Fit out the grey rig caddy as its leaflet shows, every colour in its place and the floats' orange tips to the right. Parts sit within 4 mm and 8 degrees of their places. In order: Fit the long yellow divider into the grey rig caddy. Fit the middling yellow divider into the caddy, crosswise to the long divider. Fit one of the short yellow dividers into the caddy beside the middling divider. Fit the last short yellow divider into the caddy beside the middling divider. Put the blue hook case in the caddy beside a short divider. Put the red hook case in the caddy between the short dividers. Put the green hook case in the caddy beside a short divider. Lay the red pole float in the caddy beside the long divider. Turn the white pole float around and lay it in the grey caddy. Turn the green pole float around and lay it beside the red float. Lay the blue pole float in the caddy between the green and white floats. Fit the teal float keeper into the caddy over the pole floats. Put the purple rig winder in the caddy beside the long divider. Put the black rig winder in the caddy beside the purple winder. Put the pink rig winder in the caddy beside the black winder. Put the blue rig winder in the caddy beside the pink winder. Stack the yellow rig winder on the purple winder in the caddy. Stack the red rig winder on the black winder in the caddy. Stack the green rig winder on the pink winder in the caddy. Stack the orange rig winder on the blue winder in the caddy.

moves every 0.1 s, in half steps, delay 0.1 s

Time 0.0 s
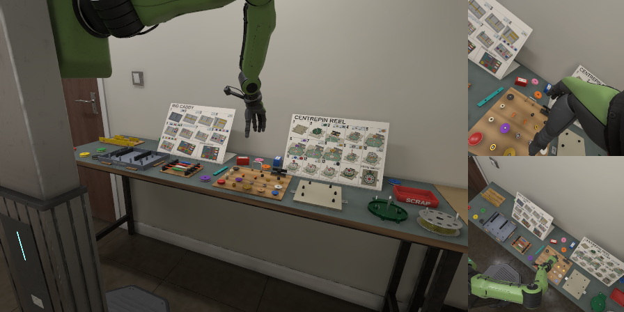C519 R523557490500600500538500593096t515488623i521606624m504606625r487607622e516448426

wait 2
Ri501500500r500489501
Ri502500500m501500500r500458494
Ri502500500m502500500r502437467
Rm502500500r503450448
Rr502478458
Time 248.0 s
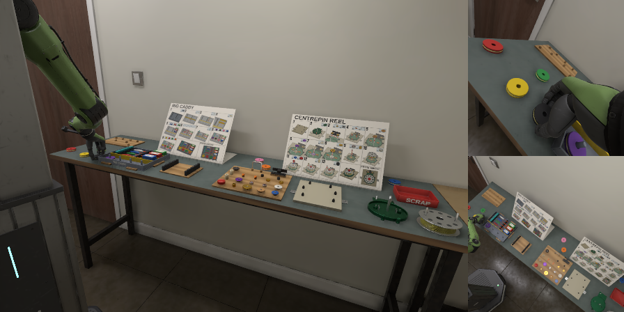C519 R326611554500600500507500600044t515516625i524575625m506575626r490540566e372540477

Rt500506499i499498499m500498499
Rt501514498i499495499m500496498r500500497
R500498500t501520496i500492498m500494497
R500484500500504500500t501518497m500492498r500500497
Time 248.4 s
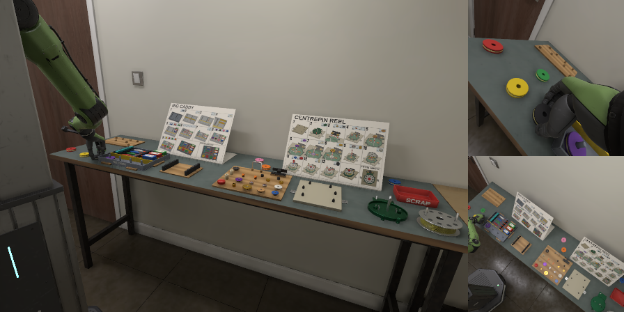C519 R326611554500600500507500600041t515518624i523574625m506574625r490540564e372540477

R501466502502510501500i499490499m500491498r500500497
R511448505502518499500t501517497
R523440509502524494500r500500497
R528448504501530496500
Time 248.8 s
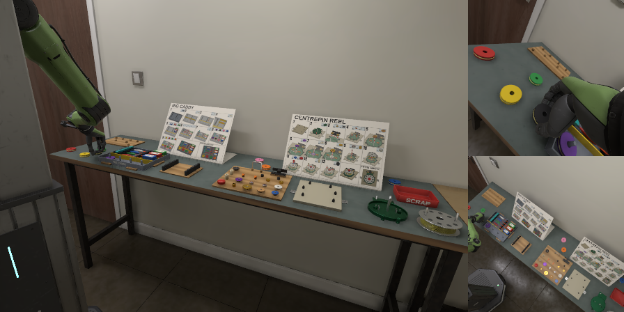C519 R327604555501600501516499599040t515518624i524574626m506573625r490540561e374538478

R527462499501534498500r500501497
R525476493498536499500
R523480492498536499500
R524484490499536502500r500501498
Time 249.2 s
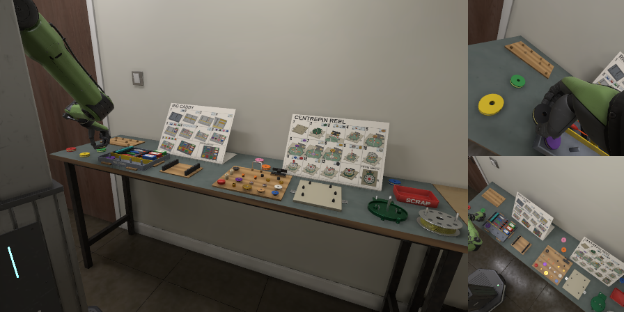C519 R333597554502600500539499592040t515518624i524574626m506573625r490541558e377536481

R524488490499536502500
R524490488500538500500
R522490488500538500500
R520492487500536500500
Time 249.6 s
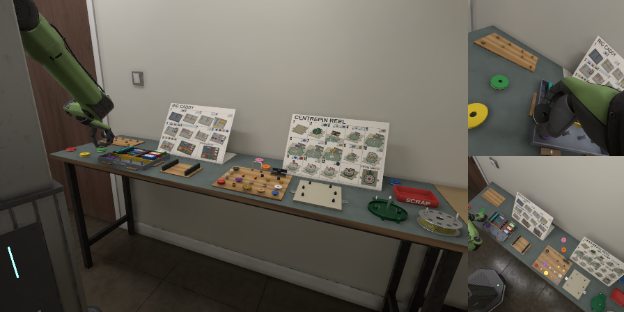C519 R338594552501600500562499579040t515518624i524574626m506573625r490542556e376536482

R521494485502536499500
R521494483502536499500
R521496483502536499500
R520498483502536499500
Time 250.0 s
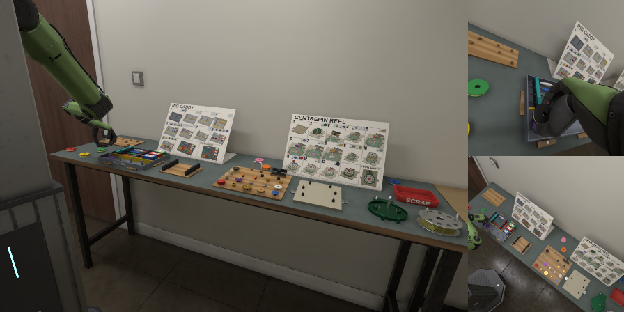C519 R342593549501600501580498560040t515518624i524574626m506573625r490542556e375536482

R518500480503536497500
R519502478503536497500
R517508478503534497500
R510520478501530498500
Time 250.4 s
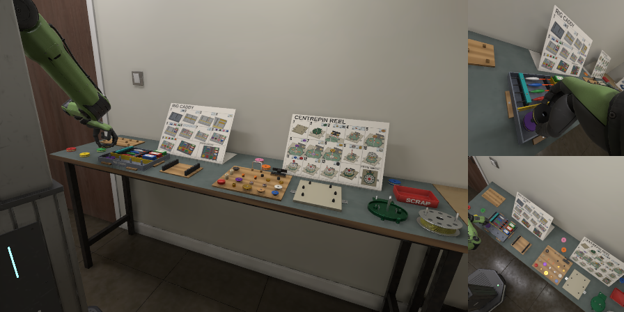C519 R346593545504600503592496538040t515518624i524574626m506573625r490542556e373536482

R506528479498522499500
R502520486498512499500
hold
hold
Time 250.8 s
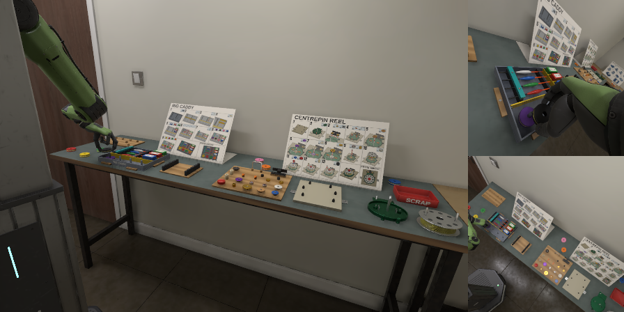C519 R347597542505600502597495525040t515518624i524574626m506573625r490542556e370538481

R500500500
B500500499
B500500489
B500500473
R502500501 B500500460
